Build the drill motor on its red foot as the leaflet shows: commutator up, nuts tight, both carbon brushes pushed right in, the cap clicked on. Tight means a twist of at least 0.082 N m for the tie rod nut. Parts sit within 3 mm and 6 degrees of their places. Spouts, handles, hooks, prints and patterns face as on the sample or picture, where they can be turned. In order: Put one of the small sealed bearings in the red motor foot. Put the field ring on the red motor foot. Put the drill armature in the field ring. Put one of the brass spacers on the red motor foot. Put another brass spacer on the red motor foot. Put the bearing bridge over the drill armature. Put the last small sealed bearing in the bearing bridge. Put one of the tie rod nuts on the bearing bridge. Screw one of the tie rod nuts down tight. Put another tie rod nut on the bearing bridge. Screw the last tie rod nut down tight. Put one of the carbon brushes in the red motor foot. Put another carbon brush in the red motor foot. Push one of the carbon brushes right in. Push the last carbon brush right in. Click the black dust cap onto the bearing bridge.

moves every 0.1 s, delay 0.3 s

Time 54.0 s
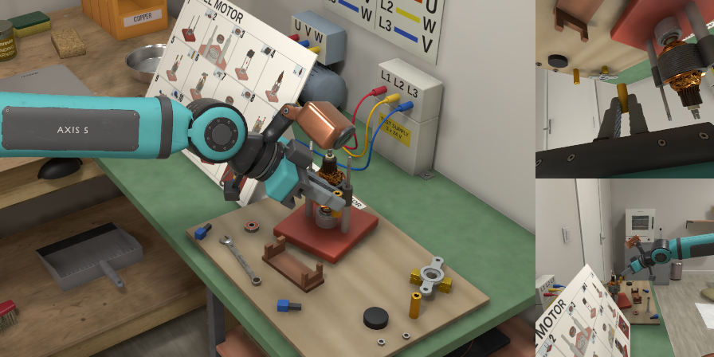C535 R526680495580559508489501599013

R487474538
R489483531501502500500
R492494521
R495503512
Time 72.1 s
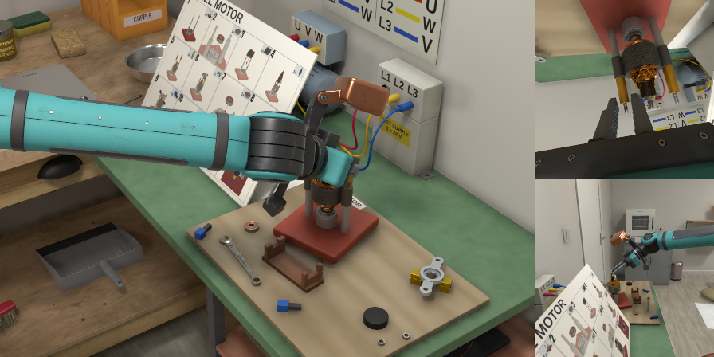C535 R530675508550557566420500560020

R527503481498495502540
R538516473497494502540
R544525468497494502540
R546531466497493502529
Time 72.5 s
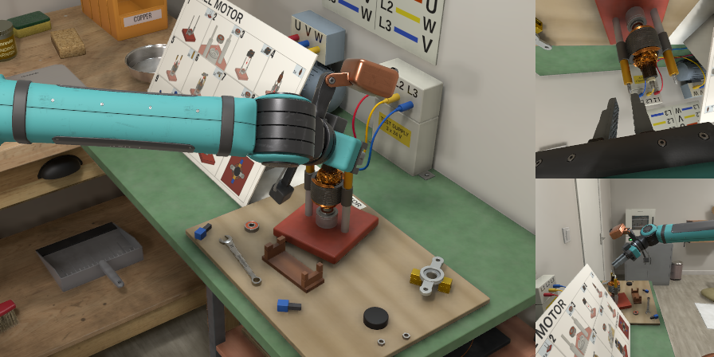C535 R533669505546559566418501557021

R546535466497493502500
R544539468497492502500
R540542470496493502500
R532542476497493501500
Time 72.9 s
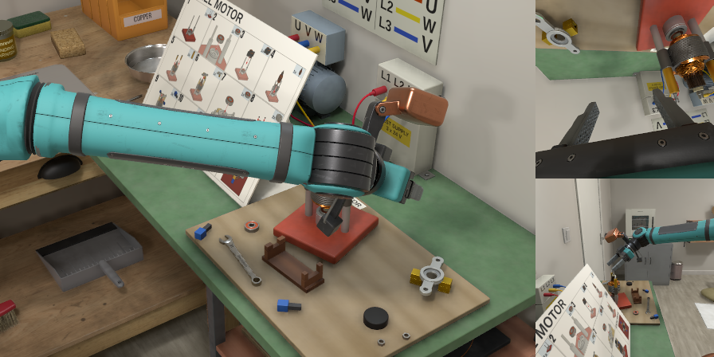C535 R548677495540562568414500550082

R523539482497495501500
R513532490498496501500
R505525495498497501500
R501514498
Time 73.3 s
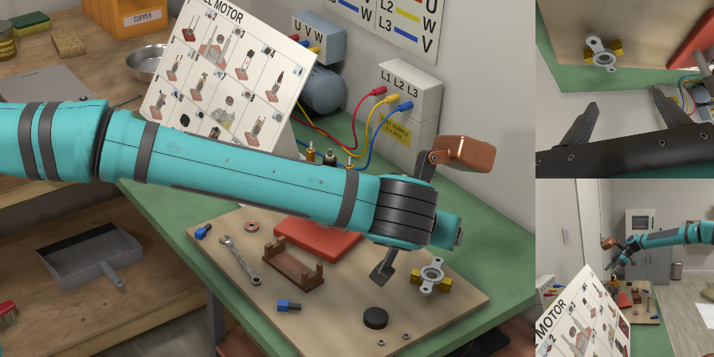C535 R561691485533565568410500543082

hold
hold
hold
hold
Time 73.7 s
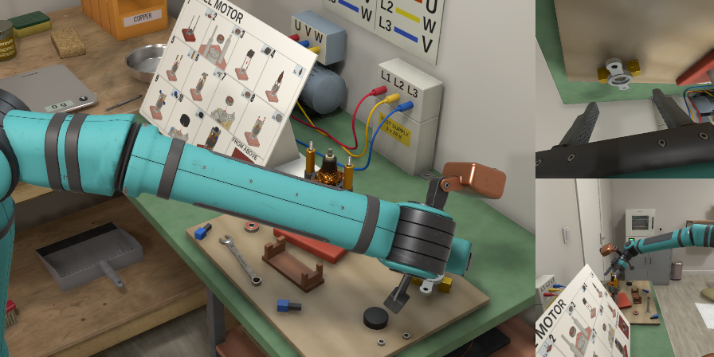C535 R564700483530567568408500540082

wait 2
R499505501
R499512501
R499520501
R499523501
R498521500
R498516500
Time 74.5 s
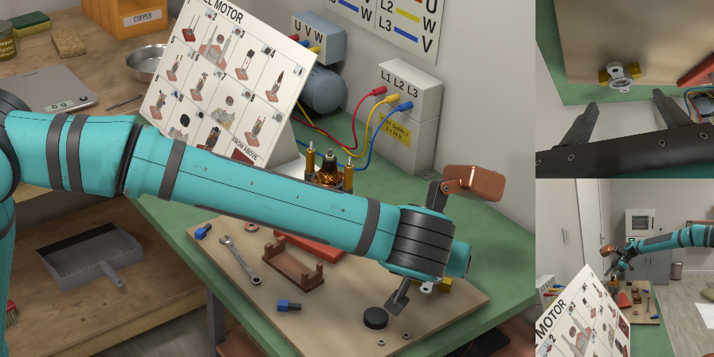C535 R564701483530567568408500540082

R498508500
hold
R499500501
R499499501500500500460
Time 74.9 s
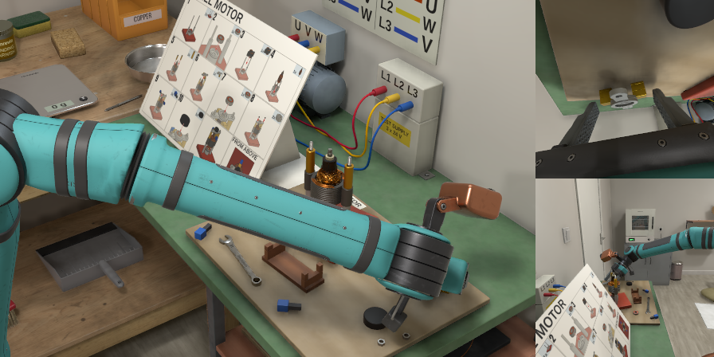C535 R564709483530567568408500540082

R499499501500500500460
R499499500500500499460
R499499500500500499490
R499499500500500500490
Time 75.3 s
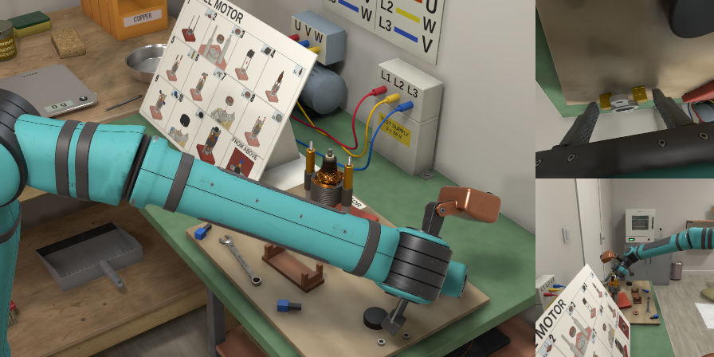C535 R564710483530567568408500540071

R499499500500500500490
hold
hold
hold
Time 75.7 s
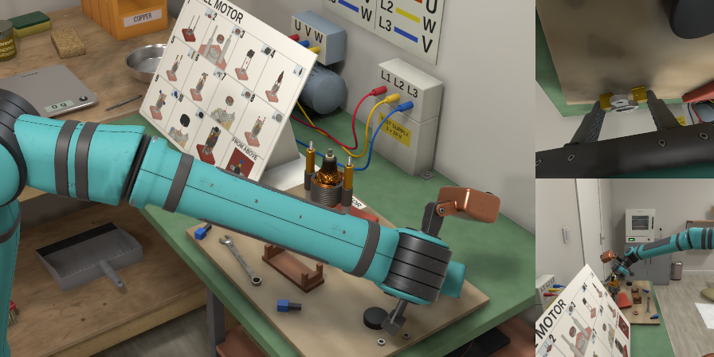C535 R564710483530567568408500540061

hold
R499492501499501500500
R499484501499504500500
R499474501500510500500
R498469502500516499500
R496466504500520499500
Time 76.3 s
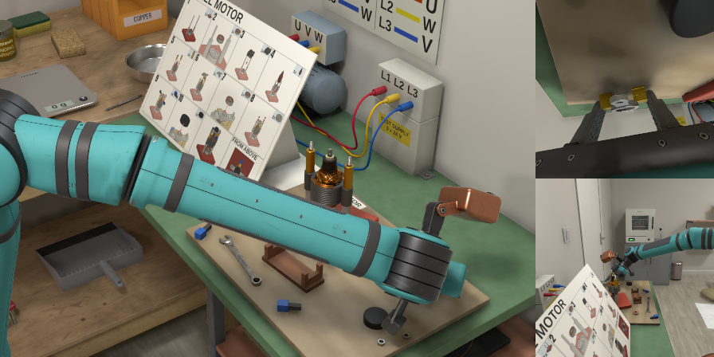C535 R564709483530567568409500540061

R493466507500523499500
R490467510500524499500
R488468511500524499500
R487469513500524499500
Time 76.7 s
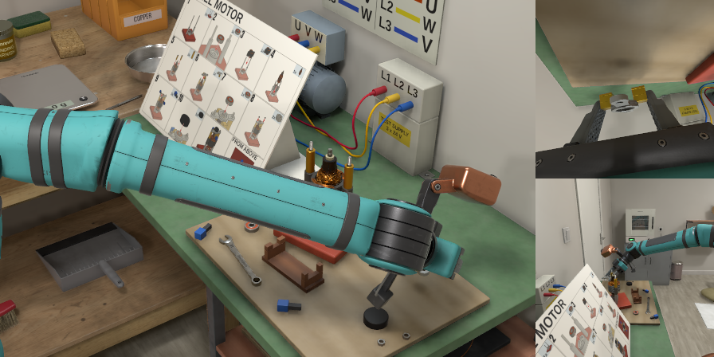C535 R564700484542567561417500556061

R485471513500524500500
R483473514500525500500
R482474515500525500500
R481475515499524499500
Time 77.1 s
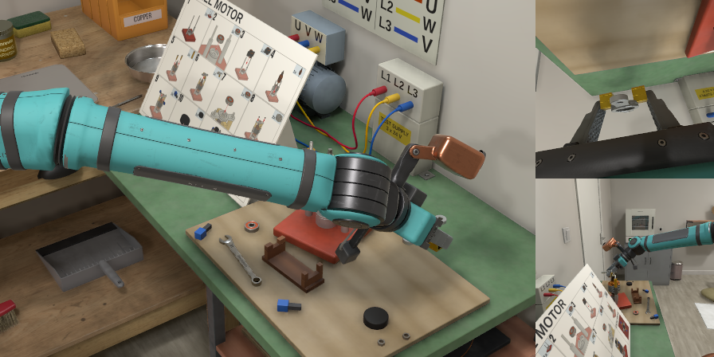C535 R560690488557567548436500577061

R481476516499524499500
R481478516500523500500
R480478516500523500500
R480479516500523500500
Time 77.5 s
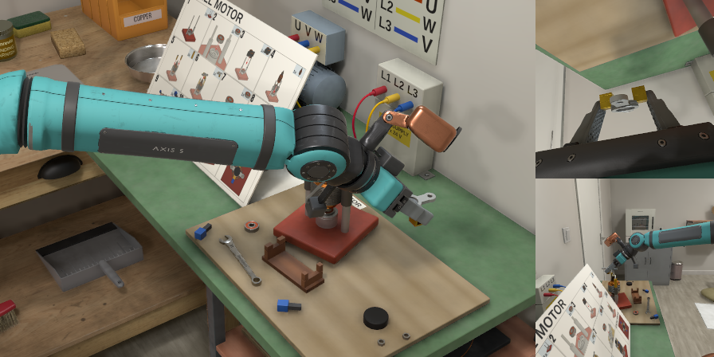C535 R554682492568567529460501592061

R479479516500524499500
R478480516500525499500
R477480516500525499500
R477480516500525499500
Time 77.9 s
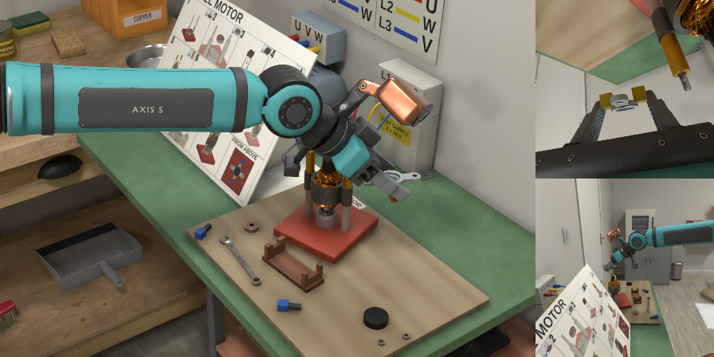C535 R548675498573567510485501599061

R476480517500525500500
R476482517500525500500
R475483518500525500500
R474486518500524500500
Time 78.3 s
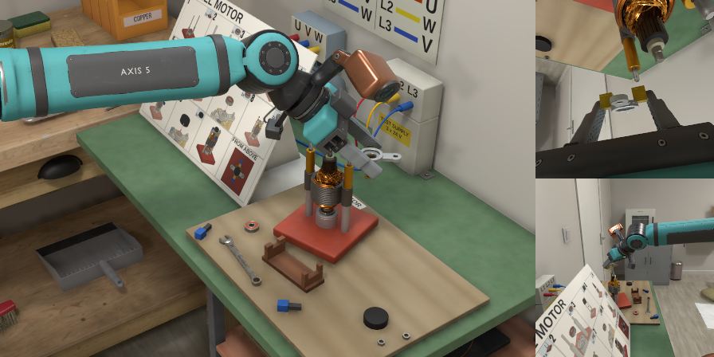C535 R540669503574566489514501599061

R474490519500523500500
R476497516500521500500
R481504513500519500500
R487510507500514501500
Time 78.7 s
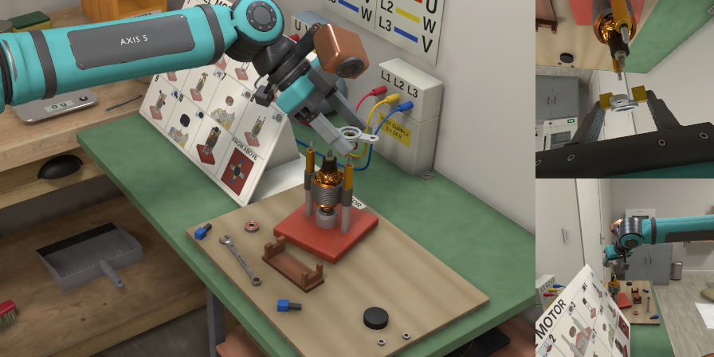C535 R532663509568566469541500591061

R493512503500509501500
R497509500
hold
hold
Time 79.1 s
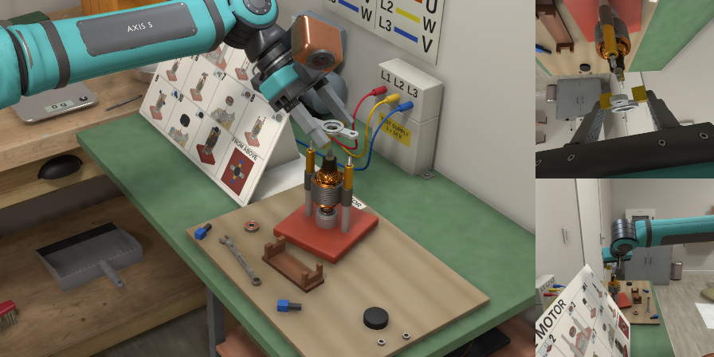C535 R526665514561566456559500581061

R499500499
hold
hold
hold
hold
